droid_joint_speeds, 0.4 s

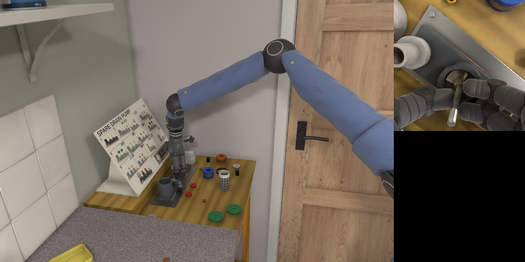R joints -32 124 -7 78 -51 31 -2, 642 -920 42, 3 -8 -100, -19 98 -9, 4, tips 0 -15 160, 15 13 160, -15 9 159. Torso joints 589. Base. Camera 701 365 795, -11 -91 -40, -99 14 -4

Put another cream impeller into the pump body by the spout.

[0.03, 0.01, -0.01, 0.00, -0.02, 0.02, -0.01, 0.94, 0.000, -0.017, 0.003, 0.000, 0.019, 0.004, 0.000, 0.008, 0.000, 0.000, 0.000, 0.000, 0.000]
